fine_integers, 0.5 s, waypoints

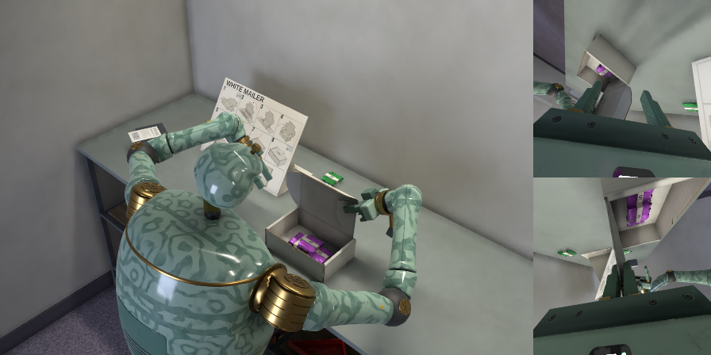R 567 -73 996, -3 82 -57, -100 -3 2, 7. L 517 223 974, 5 -67 -74, 88 38 -28, 69. Base. Camera -523 -762 2053, 59 55 -60, 68 -73 -1
56703,-7255,99554,-16646,16423,8896,691,51691,22329,97383,13140,22424,-8235,6872,0,0,0

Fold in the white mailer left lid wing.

56748,-7250,99414,-16637,16467,8852,13,61564,21110,98718,14476,18161,-8103,7172,4,-2,2
